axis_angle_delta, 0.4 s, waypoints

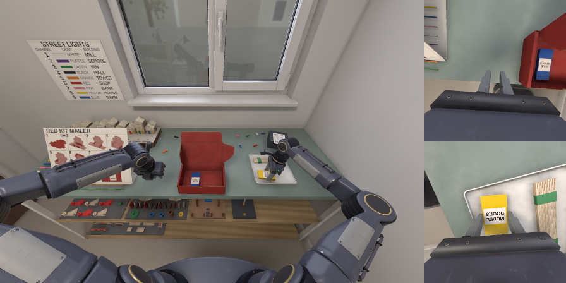R 544 -309 761, 2 17 -98, 99 -16 0, 53. L 470 261 846, 30 -1 -95, -1 -100 0, 20. Base. Head 0 40. Camera 58 0 1410, 76 0 -65, 0 -100 0

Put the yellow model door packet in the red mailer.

right position: 0.0 0.2 1.1; rotation: 0.04 0.25 -0.97 0.8; gripper: 4.3
left position: 0.0 0.0 0.0; rotation: -1.00 -0.07 0.02 0.1
base: 0.0 0.0 0.0
